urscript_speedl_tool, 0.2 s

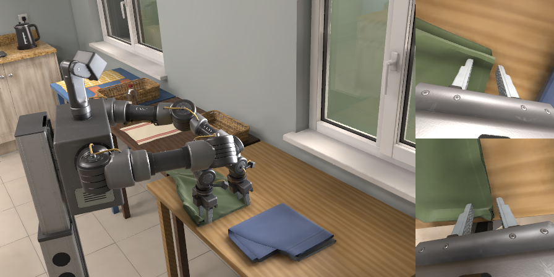R -90 1047 1488, -6 99 9, 54 10 -83, 44. L 69 1046 1591, 13 97 21, 54 11 -83, 44. Base. Camera 1836, -3 43 90, 100 8 0

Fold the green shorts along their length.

speedl(in_tool([-0.001, 0.005, 0.042, 0.00, 0.00, 0.00]), a=5) # right
rq_move(153) # right
speedl(in_tool([-0.008, 0.003, 0.038, 0.00, 0.00, 0.00]), a=5) # left
rq_move(153) # left
set_base([0.000, 0.000, 0.00])
